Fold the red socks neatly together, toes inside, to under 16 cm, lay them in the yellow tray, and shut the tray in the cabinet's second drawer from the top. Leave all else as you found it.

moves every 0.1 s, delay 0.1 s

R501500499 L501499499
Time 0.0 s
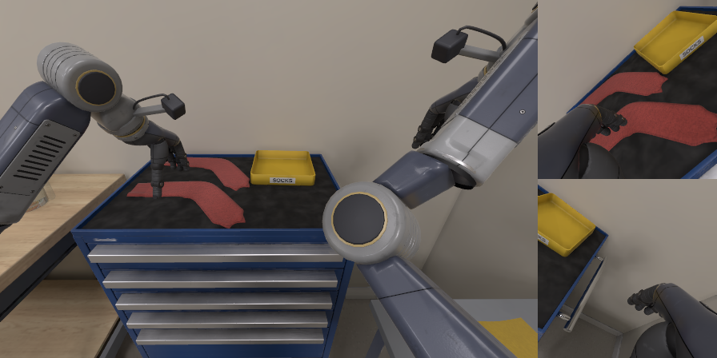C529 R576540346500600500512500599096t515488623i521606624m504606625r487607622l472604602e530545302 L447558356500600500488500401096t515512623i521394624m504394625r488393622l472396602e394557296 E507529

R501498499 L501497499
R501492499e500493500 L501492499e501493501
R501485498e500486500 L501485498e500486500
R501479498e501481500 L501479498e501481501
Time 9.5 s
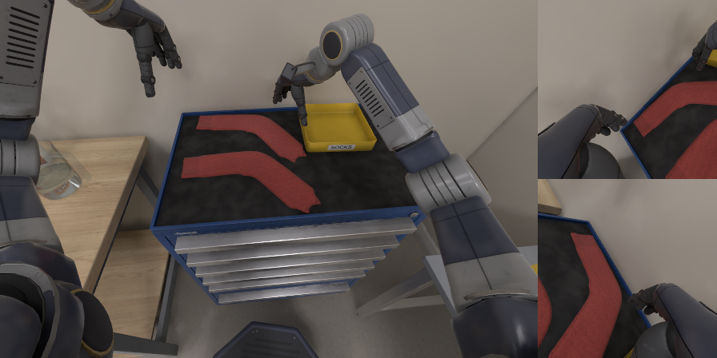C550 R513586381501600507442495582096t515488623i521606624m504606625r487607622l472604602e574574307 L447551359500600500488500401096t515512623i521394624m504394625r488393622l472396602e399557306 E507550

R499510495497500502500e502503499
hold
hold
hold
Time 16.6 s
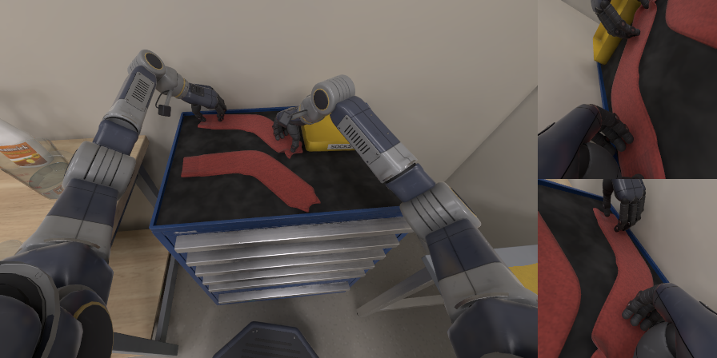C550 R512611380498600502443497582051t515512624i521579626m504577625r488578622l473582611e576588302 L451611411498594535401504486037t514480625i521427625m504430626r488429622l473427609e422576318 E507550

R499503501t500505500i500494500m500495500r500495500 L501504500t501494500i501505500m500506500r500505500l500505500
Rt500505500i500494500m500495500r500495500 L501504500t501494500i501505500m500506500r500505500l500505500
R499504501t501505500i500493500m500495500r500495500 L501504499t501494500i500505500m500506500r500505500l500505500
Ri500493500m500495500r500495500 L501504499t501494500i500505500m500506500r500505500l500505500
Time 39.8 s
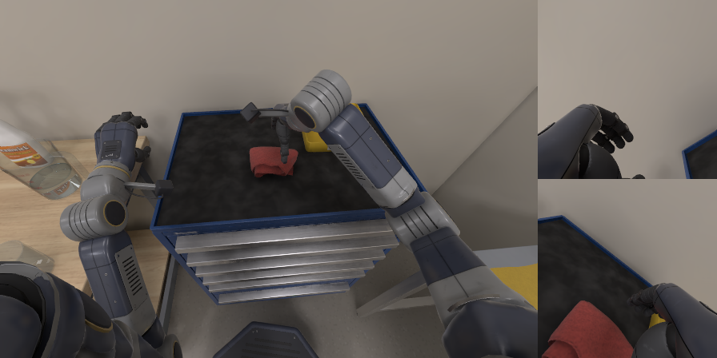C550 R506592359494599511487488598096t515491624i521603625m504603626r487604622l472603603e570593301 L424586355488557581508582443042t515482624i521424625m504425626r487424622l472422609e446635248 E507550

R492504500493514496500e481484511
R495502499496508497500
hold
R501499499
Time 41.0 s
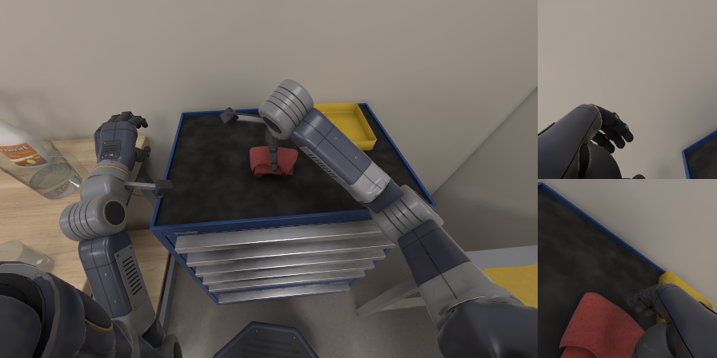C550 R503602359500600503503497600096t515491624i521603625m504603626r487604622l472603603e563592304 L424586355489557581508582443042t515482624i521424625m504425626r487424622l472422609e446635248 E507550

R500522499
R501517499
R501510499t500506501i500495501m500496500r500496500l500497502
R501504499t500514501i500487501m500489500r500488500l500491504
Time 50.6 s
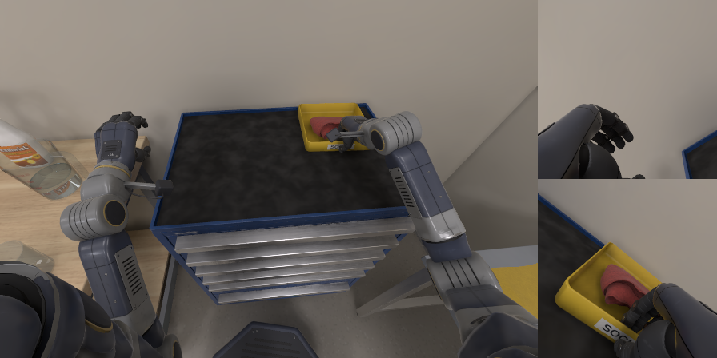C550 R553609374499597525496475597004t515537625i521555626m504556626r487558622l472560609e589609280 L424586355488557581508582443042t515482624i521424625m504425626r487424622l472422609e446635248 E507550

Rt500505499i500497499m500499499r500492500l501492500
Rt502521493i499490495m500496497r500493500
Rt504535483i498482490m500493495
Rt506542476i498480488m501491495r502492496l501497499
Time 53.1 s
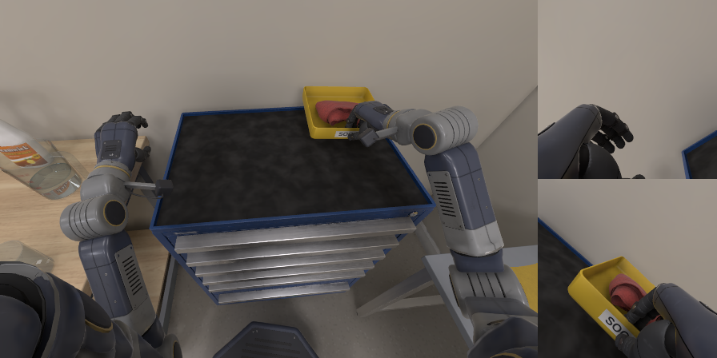C550 R554593367490592538476461589000t517542623i521554626m504552624r487548621l473550608e595608275 L424586355488557581508582443042t515482624i521424625m504425626r487424622l472422609e446635248 E507550

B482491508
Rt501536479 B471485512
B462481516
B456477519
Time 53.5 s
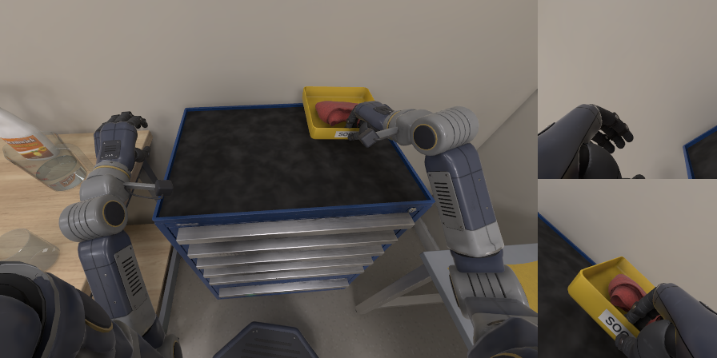C550 R554594366490592537476461589000t517542623i521554626m504552624r487548621l473550608e596608272 L424586354489558581508582443042t515482624i521424625m504425626r487424622l472422609e447634246 E507550

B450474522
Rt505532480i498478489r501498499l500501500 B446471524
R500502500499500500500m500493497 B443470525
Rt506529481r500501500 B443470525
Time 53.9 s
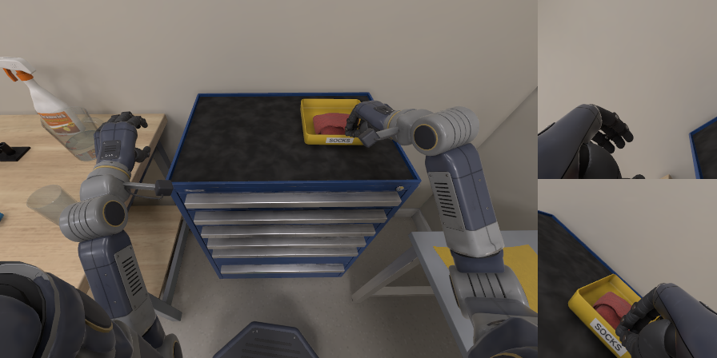C550 R554593367490592538476460589000t514549621i521552625m504549623r488545619l473550608e596608274 L424586355489557581508582443042t515482624i521424625m504425626r487424622l472422609e446635247 E507550

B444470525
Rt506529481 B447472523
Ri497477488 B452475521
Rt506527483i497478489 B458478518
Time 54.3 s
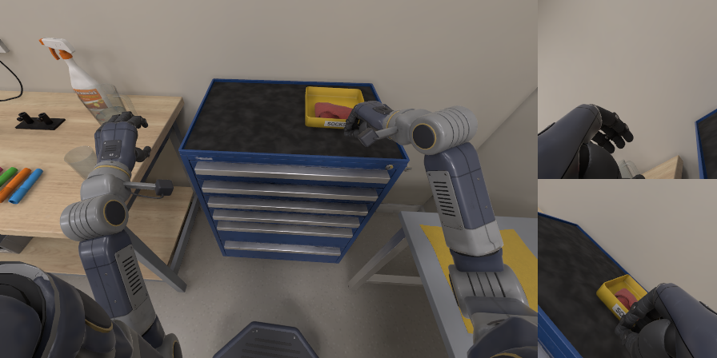C550 R553593367490592538476461589000t514550620i522553625m503548623r488546619l473551608e595608275 L424586355489557581508582443042t515482624i521424625m504425626r487424622l472422609e446635248 E507550

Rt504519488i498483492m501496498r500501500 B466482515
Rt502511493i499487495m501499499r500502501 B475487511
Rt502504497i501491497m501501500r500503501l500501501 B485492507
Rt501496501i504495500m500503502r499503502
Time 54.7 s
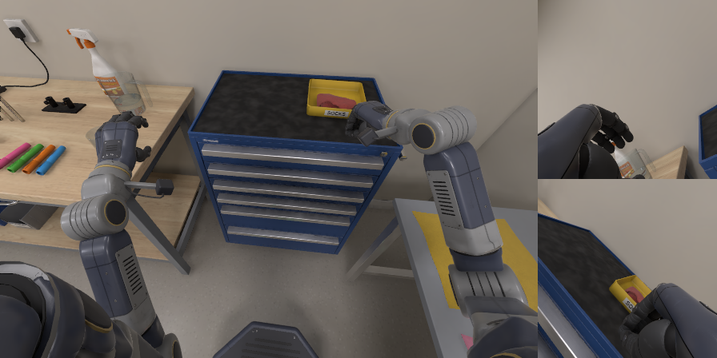C550 R553593368490592538476461589000t514549620i518555626m503549623r488547620l473551608e595608276 L424586356488557581508582444042t515482624i521424625m504425626r487424622l472422609e445635249 E507550

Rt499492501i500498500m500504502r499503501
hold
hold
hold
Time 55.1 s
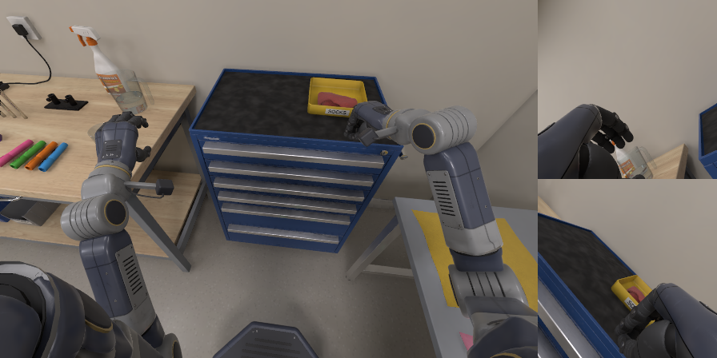C550 R553594367490592537476461589000t514541621i522551626m504552625r487550621l473552609e595608274 L424586355489557581508582443042t515482624i521424625m504425626r487424622l472422609e446635247 E507550

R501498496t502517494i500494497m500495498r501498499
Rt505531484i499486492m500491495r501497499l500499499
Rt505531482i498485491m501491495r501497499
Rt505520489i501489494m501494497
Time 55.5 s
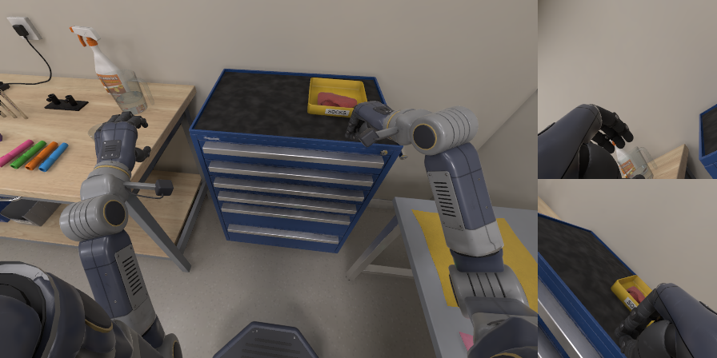C550 R553593367490592537476461589000t512546620i520549625m503551624r488549620l473552609e595608275 L424586355488557581508582443042t515482624i521424625m504425626r487424622l472422609e446635248 E507550

Rt505511494i505493497m501496498r500501500
R500499503500501500500t503506497i502497500m500497499l500501501
R502501521498505500500t501496500i499506502m500502500r499507502l499506501
R503502540497510500500t500482503i500516504m500510501r499515502l499512501
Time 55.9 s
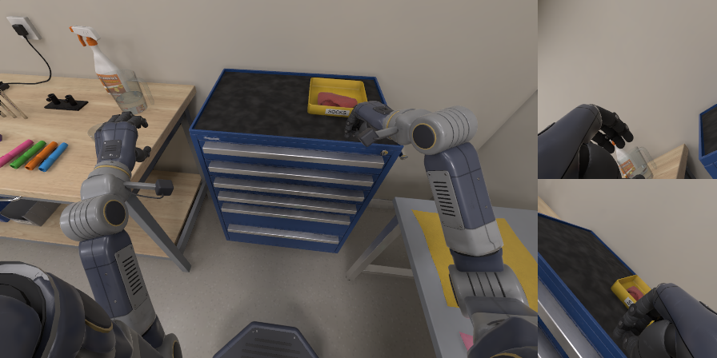C550 R554593368490592537476461589000t513548618i524547624m503553625r488548620l473552609e595608275 L424586355488557581508582443042t515482624i521424625m504425626r487424622l472422609e446635248 E507550

R503502548497512500500t500474503i501519503m500513501r499518501l499515500
R503502548497512499500t501478504i500519502m501514501r500513500
R503502547497512499500t501489502i499512500r500508500l501508500e485474530
R503501547498512500500i498504499l501505500e483472530
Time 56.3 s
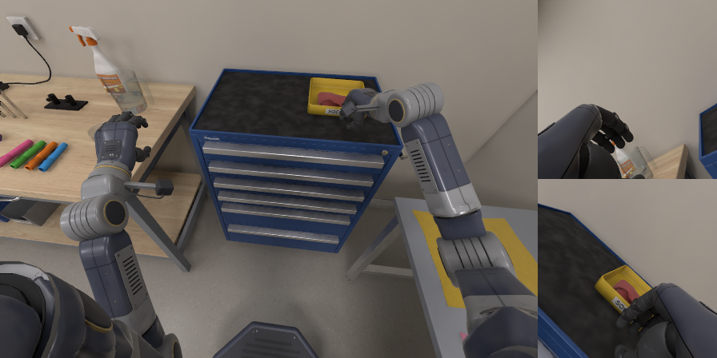C550 R555595387496594533491467594025t513526622i524567628m503565626r487566622l472566609e591599288 L424586355488557581508582443042t515482624i521424625m504425626r487424622l472422609e446635248 E507550

R504502547498512500500t501500501
R504502547497511500500t501501501i499498499
R503501543498510499500i500499499
R503501539498510499500
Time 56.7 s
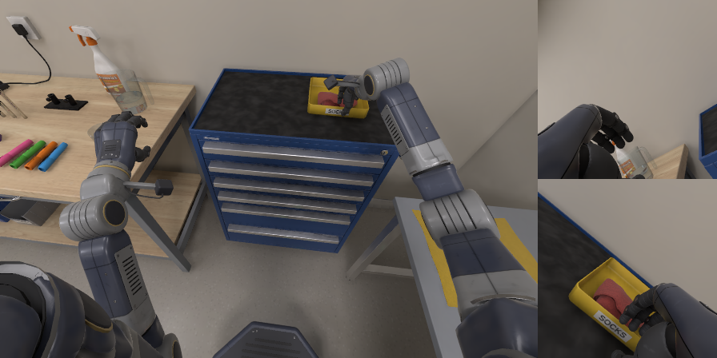C550 R557596408501596528507472596032t514523623i522570627m504569626r487569622l473571609e581586301 L424586355488557581508582443042t515482624i521424625m504425626r487424622l472422609e446635248 E507550

R502501527499508500500t500501500i500500499
R501499511i499499499
Rm500499499
Rt501501501
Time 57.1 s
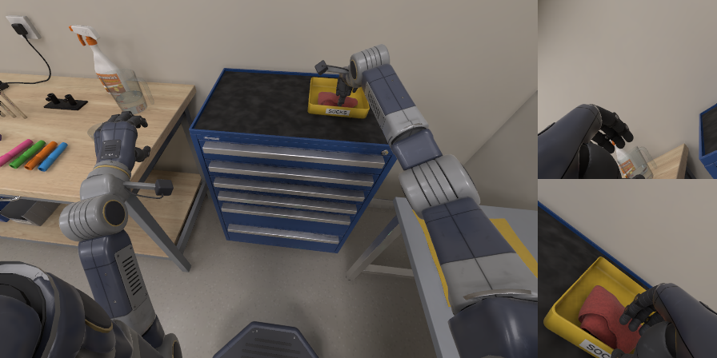C550 R558597419504597525517475595031t514524624i521569625m504569626r487569622l473571609e571575307 L424586355489557581508582443042t515482624i521424625m504425626r487424622l472422609e446635247 E507550

hold
hold
R499508494
R499516490
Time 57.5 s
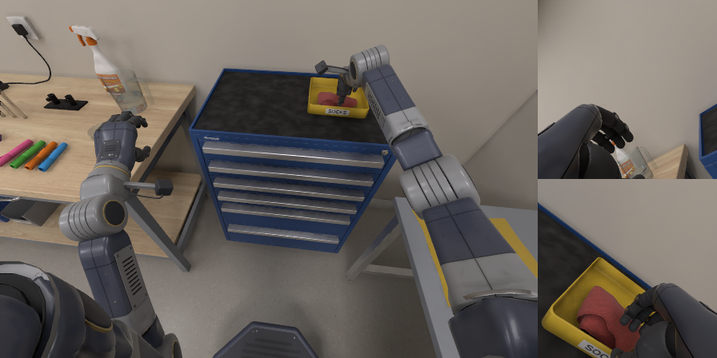C550 R558597420504597526517474595029t515525625i521569625m504568625r487569622l473571609e571575308 L424586355488557581508582443042t515482624i521424625m504425626r487424622l472422609e446635248 E507550

R501518492
R500516496500499500500
R500515499
R500513499t500505499i500497500m500496500r500495500l500496500
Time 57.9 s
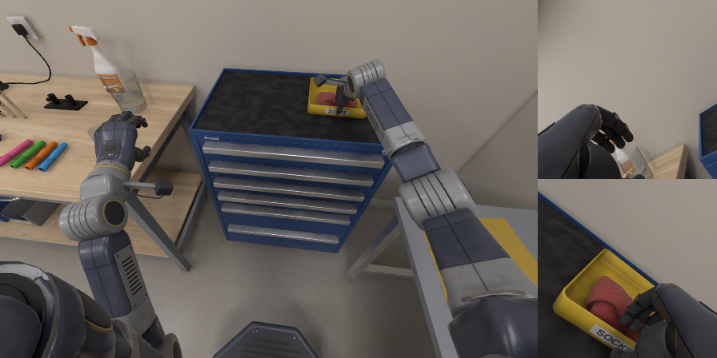C550 R558604417504597526516474595029t515525625i521569625m504568625r487569622l473571609e573582305 L424586355489557581508582443042t515482624i521424625m504425626r487424622l472422609e446635248 E507550

R500509500t500506499i500496500r500494500l500495500
R501503501t500505500i500496500m500496500r500494500l500495500
R500500501t500503500i500496500m500496500r500494500l500495500
R500500501t500503500i500496500m500496500r500494500l500495500
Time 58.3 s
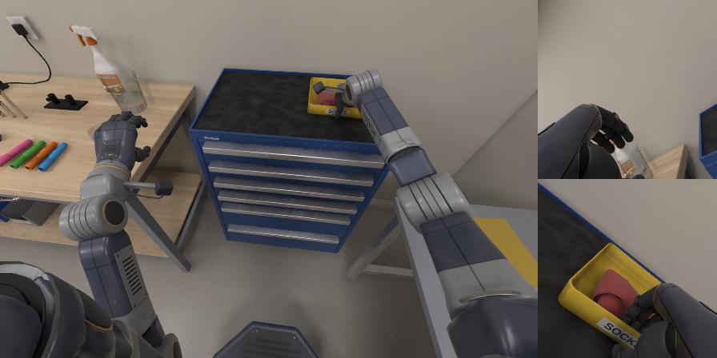C550 R558608418504597525516474595020t515530624i521565625m504565625r487564622l473567609e572583305 L424586355489557581508582443042t515482624i521424625m504425626r487424622l472422609e446635248 E507550

R501501502t500504500i500496500m500496500r500494500l500495500
R501501502i500495500m500496500r500494500l500494500
R500501502t500504500i500495500m500496500r500494500l500494500
R500501501t499504500i500495500m500496500r500494500l500494500
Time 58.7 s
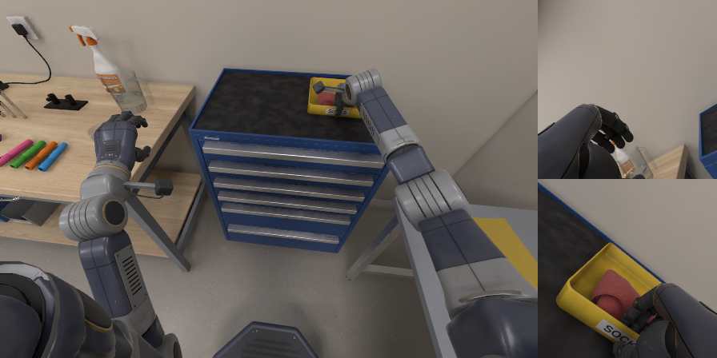C550 R559609419504597525516474595012t516534624i521560625m504560625r487557622l473561610e571582306 L424586355488557581508582443042t515482624i521424625m504425626r487424622l472422609e446635248 E507550

Rt499502500i500495500m500495500r500494500l500494500
Rt500499500i500495500m500495500r500494499l500494500
Ri500495500m500495500r501499499l500498500
Ri500495500m500495500l500500499
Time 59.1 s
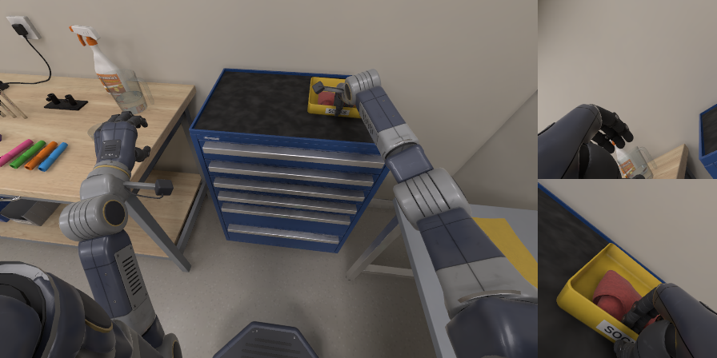C550 R558609420504597526516474595004t515535625i521554626m504554625r487551623l472554610e571582306 L424586355489557581508582443042t515482624i521424625m504425626r487424622l472422609e446635248 E507550

Ri500494499m500495500
Rt500502500i500496499m500497500
Rt501516495i499492497m500497498r500499499
Rt503532487i498484493m501493496r500497498l500499500
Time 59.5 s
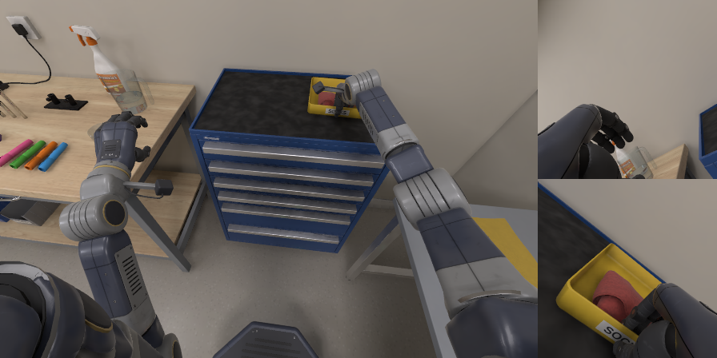C550 R559610420504597526516474595001t515534625i521549625m504549626r488551622l472554609e571582306 L424586355489557581508582443042t515482624i521424625m504425626r487424622l472422609e446635248 E507550

R500499499t506544476i497477488m501489493r500495498
Rr501496498
Rm500488493l501498500
Ri496477487r501496498
